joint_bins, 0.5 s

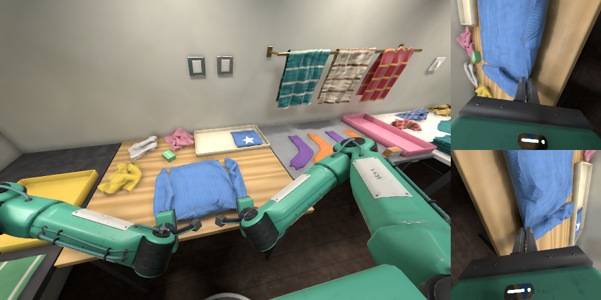R joints 81 37 -115 143 -161 95 23, 435 -136 805, 71 0 -71, 71 0 71, 3. L joints 81 32 -114 141 21 -97 25, 439 109 804, 71 -1 -71, -71 0 -71, 4. Torso joints 538. Base. Head -12 38. Camera 139 -18 1341, 76 -16 -62, -21 -98 0

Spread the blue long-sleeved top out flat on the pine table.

131 129 134 132 142 128 127 73 133 128 133 132 145 128 128 71 128 128 128 128 128 128
